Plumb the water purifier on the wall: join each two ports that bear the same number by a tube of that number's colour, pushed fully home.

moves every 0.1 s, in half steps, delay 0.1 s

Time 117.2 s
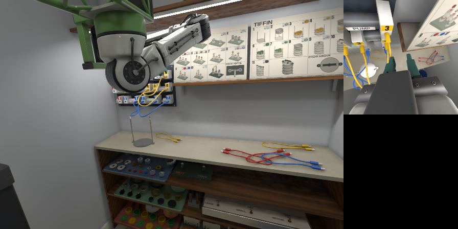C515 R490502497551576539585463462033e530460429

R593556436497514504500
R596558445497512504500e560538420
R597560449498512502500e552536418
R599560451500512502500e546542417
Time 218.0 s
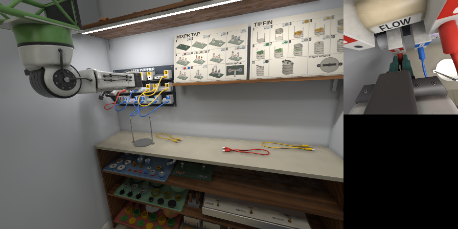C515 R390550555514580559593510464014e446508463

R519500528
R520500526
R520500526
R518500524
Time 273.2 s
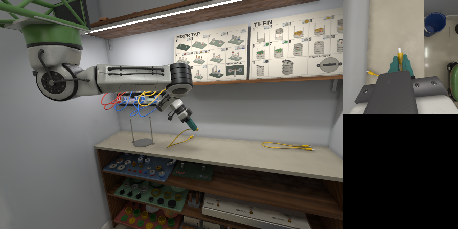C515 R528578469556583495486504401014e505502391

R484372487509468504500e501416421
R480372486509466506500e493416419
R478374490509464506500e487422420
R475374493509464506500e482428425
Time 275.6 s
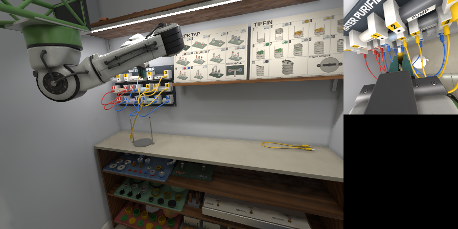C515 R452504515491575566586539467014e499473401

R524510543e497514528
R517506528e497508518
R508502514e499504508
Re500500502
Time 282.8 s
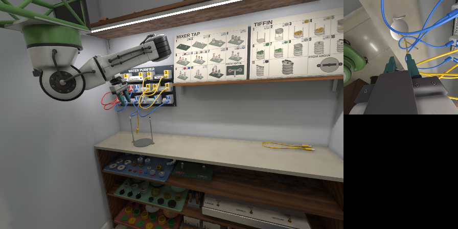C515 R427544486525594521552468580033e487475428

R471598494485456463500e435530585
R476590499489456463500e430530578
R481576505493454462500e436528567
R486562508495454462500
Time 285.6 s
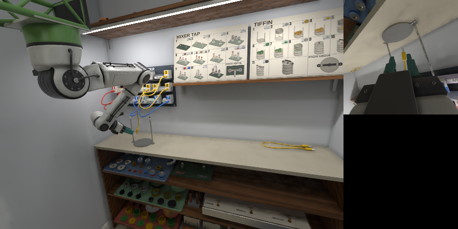C515 R426590494554559560435484574033e458499460

R521506530504500501500
R529508538504502503500e539530475
R531508538504500503500e544534470
R529508530e538528473
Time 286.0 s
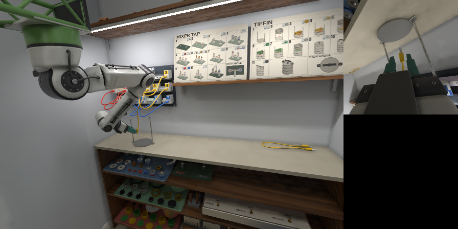C515 R430592500554558561436482574033e463503457

R521504518e521516484
R511500508e512510490
R504500503
hold
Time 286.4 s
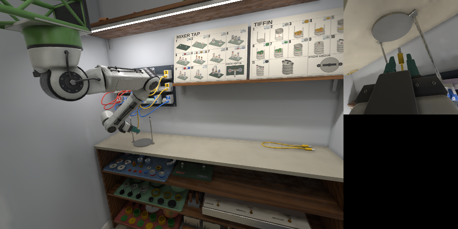C515 R434593504553558562435481574033e469507453

R500500500500500500467
hold
hold
hold
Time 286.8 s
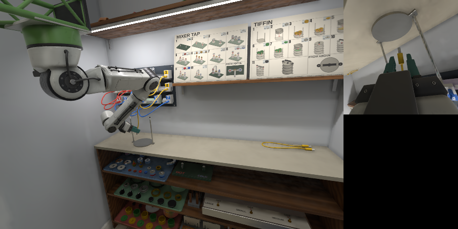C515 R434593504553558562435481574033e469507453

hold
hold
hold
hold
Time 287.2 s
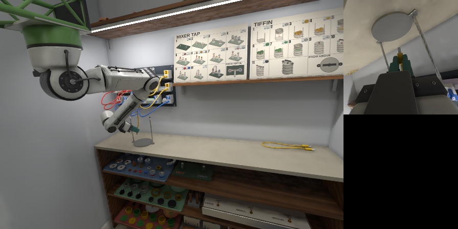C515 R434593504553558562435481574014e469507453

hold
hold
R481498484502510509500
R462500466503520519500
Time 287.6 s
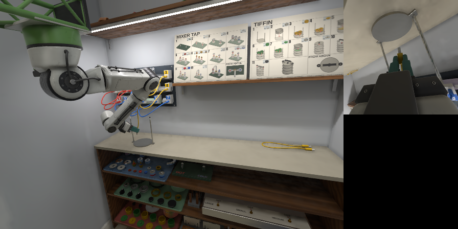C515 R434593504553558561436481574014e469507453

R451508456500530531500
R454512455499540538500
R458498455498546544500e516542479
R463478458497546546500
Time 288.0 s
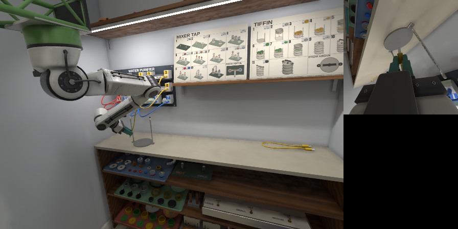C515 R424594495551571548463468587014e469516451

R468456463497544546500e530514469
R471440468498544544500e533480476
R476420475500544545500e534444480
R477408479502544545500e537440474
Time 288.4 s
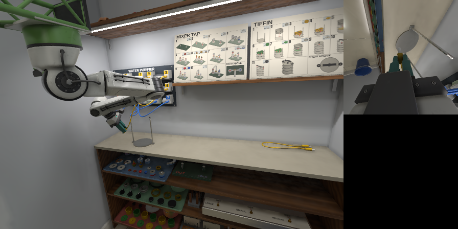C515 R417581487535589530510464593014e477515444

R480398486504546545500e537460466
R481390494506546546500e536478462
R483386505508546544500e528480469
R485384515508546542500e518480479
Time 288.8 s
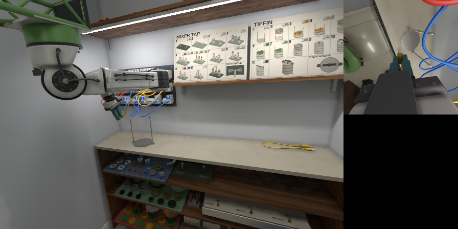C515 R413561485515596525547470583014e483509439

R484382530511548541500e513478486
R484384544513550539500e502476498
R483394558511550537500e492474513
R482402572510552534500
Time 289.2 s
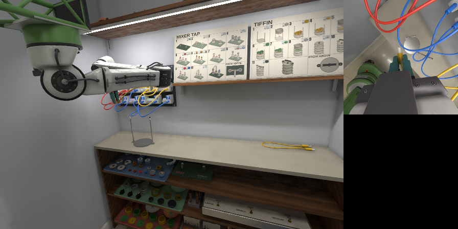C515 R409534494495595531583487554014e485503437

R482410584510554532500
R483424592508554532500
R486436597508554532500
R490444596508554532500e465484534
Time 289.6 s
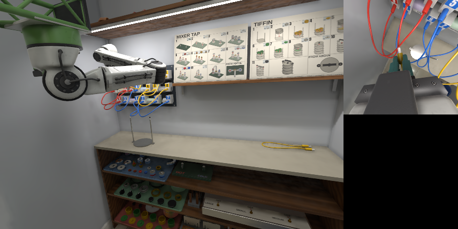C515 R406519510487591539597504522014e480499442

R497452591511556530500
R506460587511554530500
R515470584513550529500
R522478579514546525500
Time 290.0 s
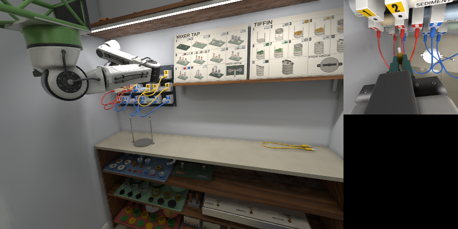C515 R405509529484585550595527484014e473497449

R523490563511532516500e483522515
R520500546506516509500
R512502525504506503500
R504500509
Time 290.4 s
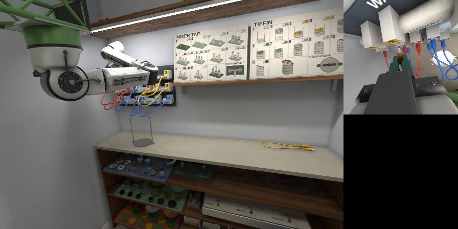C515 R409507542485580558586539467014e469501452

hold
hold
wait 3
R502498502
R505498507
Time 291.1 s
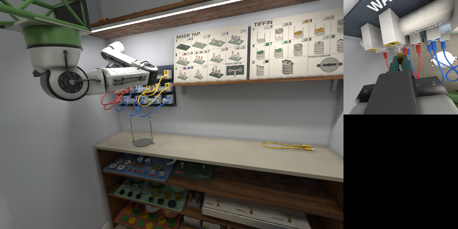C515 R409507542486580558586539467014e469501453

R506498513
R507498516
R507498518
R510500522
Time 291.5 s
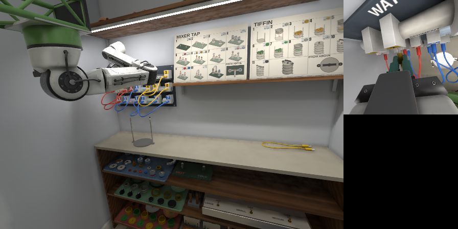C515 R411507545486580558586539467014e468501453

R512500523500502502500
R514500523498502502500
R518500526
R518500524
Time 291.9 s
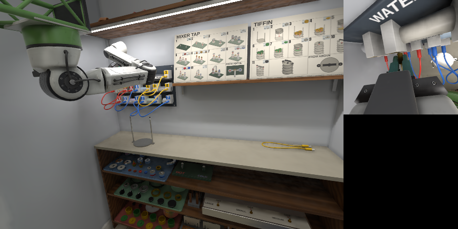C515 R412506547485581556586539467014e466500454

R518500526
R516500523
R509502516509504498500
R503502507511504498500
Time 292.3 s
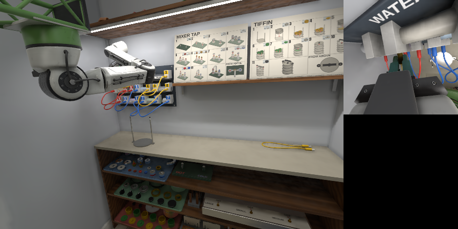C515 R412507547484583554586538467014e466500455

R501502504
hold
hold
R500500500500500500500
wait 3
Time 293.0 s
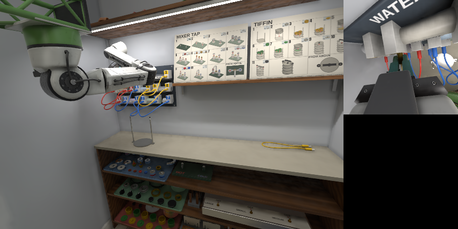C515 R412507548485581557586539467014e467501454

R500500500500500500510
R500500500500500500507
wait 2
R500498498500500500512
R506482481504502499500
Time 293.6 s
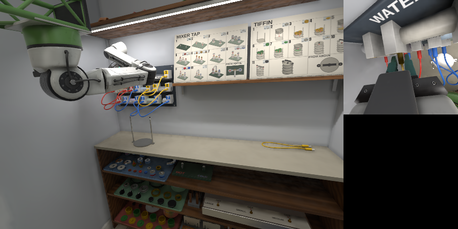C515 R411507548485581557586539467021e466501454

R514460460506502499500
R537452436508504500500
R560460418512504500500
R578476409510504502500e578520423
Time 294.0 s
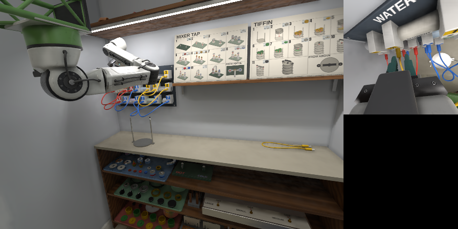C515 R417499538487578562585540467031e476501446

R585490408506504503500
R586502408502504502500e567530413
R586512408498506502500e562530408
R589518407493506503500e554530408
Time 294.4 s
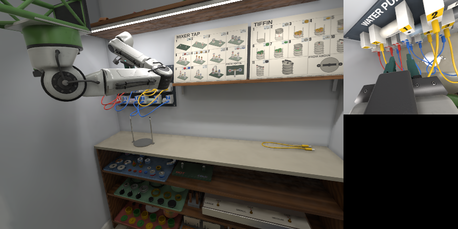C515 R435498518487575565584543467033e491507428

R589522407489508502500e545530411
R587526406487512502500e540526408
R587528406486514501500e541500390
R589536407484518501500e536494385
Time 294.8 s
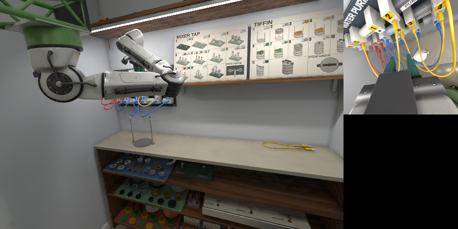C515 R454503499491579561580542458033e501512407

R588540409484524501500e527494387
R586546412482530501500e519484390
R588548413482534499500e512490392
R587554415482538497500e504476391
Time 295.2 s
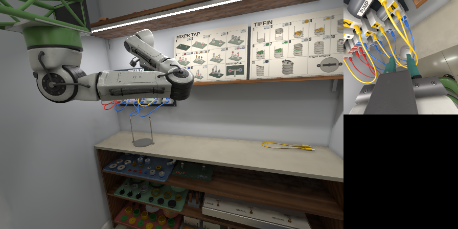C515 R471511482500585553572537441033e505510389

R587562419483542495500e498482402
R586564421483544491500e493494417
R585572425486546489500e491488421
R583574426488546488500e489494431
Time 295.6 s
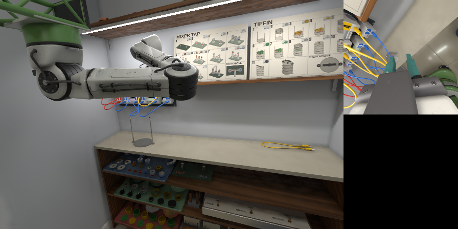C515 R490523465518590540552526419033e505508368

R583574426488544488500e487514441
R578574429490540488500e485530450
R577578429492536486500e481538448
R573580428492530486500e479546451
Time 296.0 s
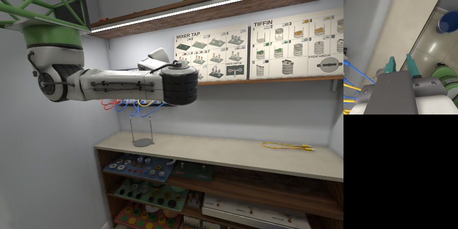C515 R508540450536590524525515404033e503510354

R571578426492526486500e475542448
R569576424494520489500e470540443
R567574423496516491500e466536441
R563570424496510491500e466530445
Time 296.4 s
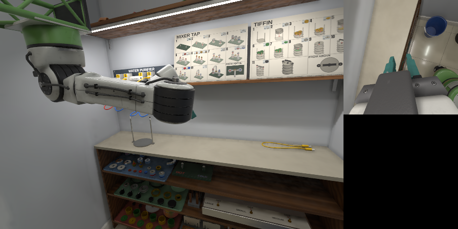C515 R524557434548587511507509401033e497519343

R556564429495506493500
R547548446497502495500e468536463
R535532464e477532479
R519516483
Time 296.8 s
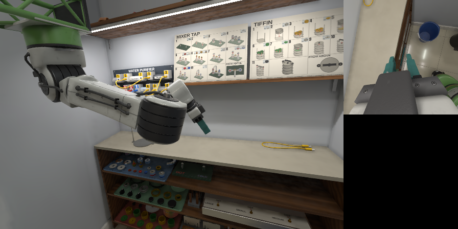C515 R536570420552585506502506400033e490526332

R507504493
hold
hold
hold
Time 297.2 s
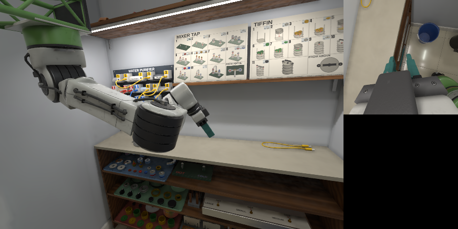C515 R539572417553585506502506400033e489528331

B502496500
B506489500
B511480500
B515471500
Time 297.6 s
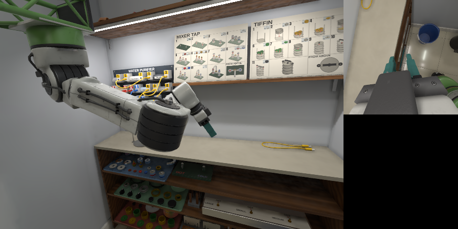C515 R543572418553585506502506400033e491528331

B519464500
B522457500
B525451500
B528446500
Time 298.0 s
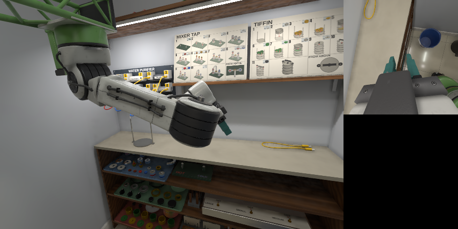C515 R566572420553585506502506400033e516528334

B530444500
B530442500
B530442500
R500500500 B529443500
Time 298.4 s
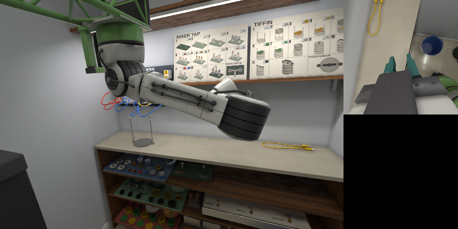C515 R595572424553585506502506400033e545528337

B528446500
B526450500
B523456500
B519463500
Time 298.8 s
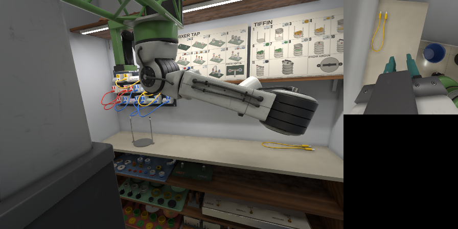C515 R617572426553585506502506400033e565528339

B515470500
B511478500
B507487500
hold
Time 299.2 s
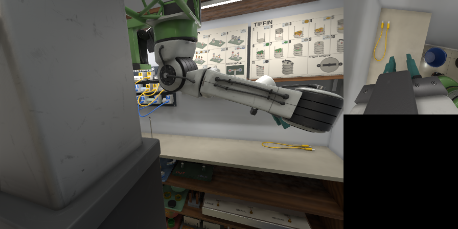C515 R631572428552585506502506400033e580528341

hold
hold
hold
hold
R524514504498506500500
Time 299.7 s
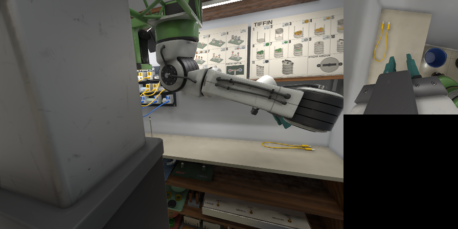C515 R631572428553585506502506400033e581528341

R551534510496512497500
R576554520494516497500
R591566527494520497500e532520577
R598570531495520495500e532518588
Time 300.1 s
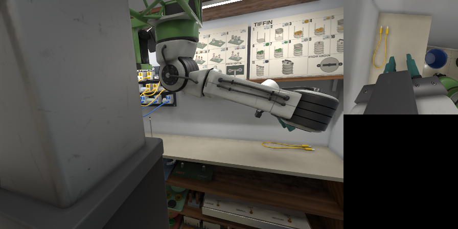C515 R641579430554584500494504400033e584531348

R600568531495520495500e529518595
R600568531495518495500e523520602
R600568533497516495500e518518607
R593562534499512494500e512516608
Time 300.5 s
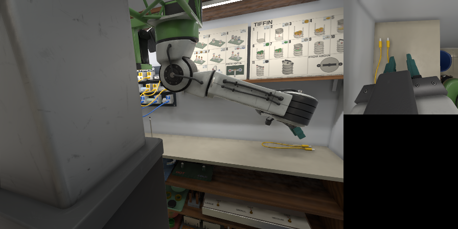C515 R662594437555583489480500402033e590535369

R583556536499508494500e506514611
R557540533
R533522529
R515508515
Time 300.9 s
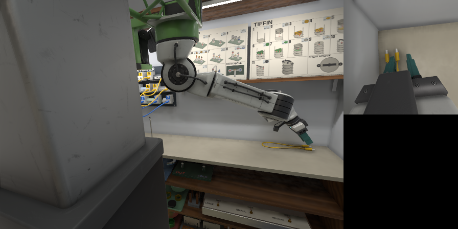C515 R679606445556581484473500404033e591538394

hold
hold
hold
hold
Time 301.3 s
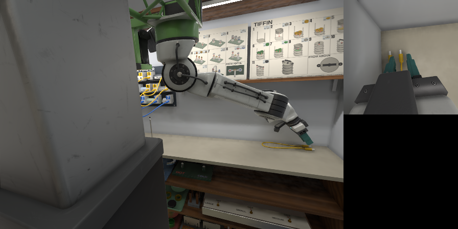C515 R681607447557581484473500404033e591538395

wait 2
R502516502500504500500
R503532505500506500500
R503542505500506500500
R506538501500506500500
